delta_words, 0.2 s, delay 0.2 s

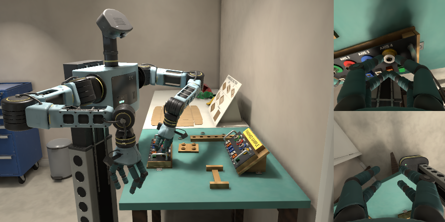R -131 450 800, 0 100 0, -86 0 52, 38, tips 18 -27 131, 19 27 131, -19 26 131, -19 -26 131. L -39 505 1196, -30 95 11, -33 0 -94, 19, tips 19 17 130, 19 -18 131, -19 -7 126, -19 5 126. Base. Camera 561, -1 26 97, 100 3 0

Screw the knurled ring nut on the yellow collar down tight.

R right 0 open 1t500500500i500501500m500500500r500500500 L right 12 away 10 cw 59 close 15t500487495i500522491m500507497r500493497 B500500500
